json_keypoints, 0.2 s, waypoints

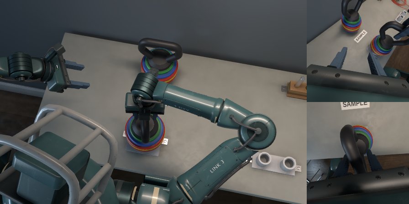R 341 -135 217, 0 0 -100, 15 -99 0, 46. L 413 78 265, 34 -61 -71, -87 -50 1, 56. Base. Camera -74 -231 1335, 38 7 -92, 19 -98 1
{"right": {"points": [341.7, -135.1, 337.5, 336.5, -102.2, 217.6, 346.4, -167.1, 217.3]}, "left": {"points": [371.6, 152.2, 350.0, 379.6, 59.6, 265.1, 445.5, 97.2, 264.2]}, "base": [0.0, 0.0, 0.000]}

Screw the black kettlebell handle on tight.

{"right": {"points": [341.4, -134.0, 362.0, 336.1, -101.1, 242.2, 346.3, -165.9, 241.9]}, "left": {"points": [371.4, 152.2, 350.1, 379.5, 59.6, 265.3, 445.4, 97.2, 264.4]}, "base": [-0.1, 0.0, 0.000]}
